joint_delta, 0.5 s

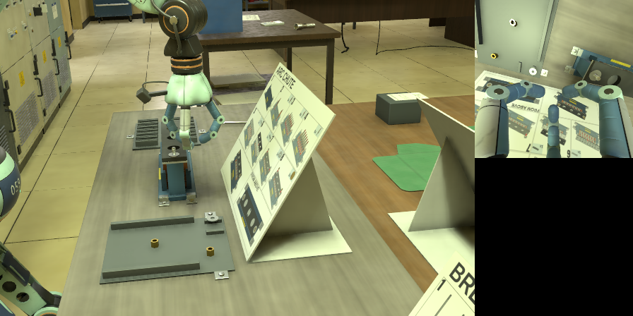R joints 23 30 91 3 52 -101, 488 -207 152, 0 0 -100, 24 97 0, 30, tips 0 -24 133, 20 11 133, -20 11 132. Torso joints 283. Base. Camera 448 -1238 530, 12 92 -37, 99 -14 -3

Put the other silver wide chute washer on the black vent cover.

R541618382503501326501t500500499i499499500m500500500 B500500500
